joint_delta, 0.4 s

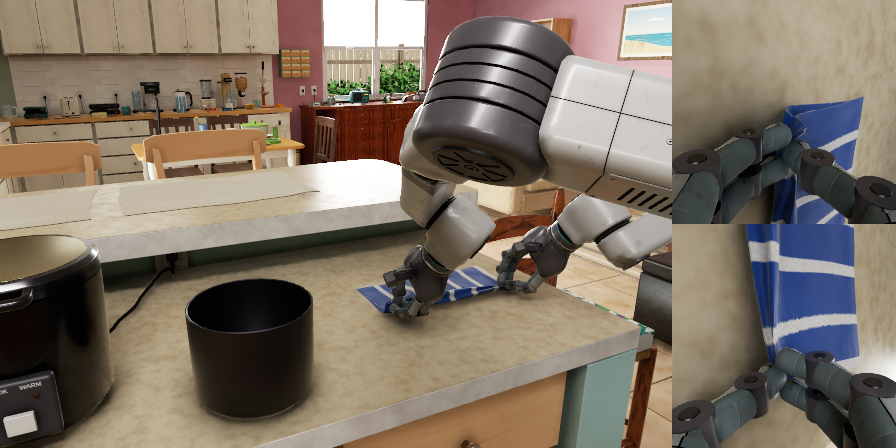R joints 96 10 -113 90 42 -60 103, 685 82 936, 67 12 -74, 75 -6 66, 0, tips 0 -7 146, 12 3 145, -12 4 148. L joints -57 131 41 93 -113 35 59, 686 328 936, 65 3 -76, 76 -2 65, 0, tips 0 7 146, 12 -4 147, -12 -4 146. Torso joints 262. Camera -46 779 1341, 87 -39 -29, -41 -91 -2

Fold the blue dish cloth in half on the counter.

R497502497510492495508500t500515493i500493497m500487494 L499496498510487502512501t500485493i500511495m500510496
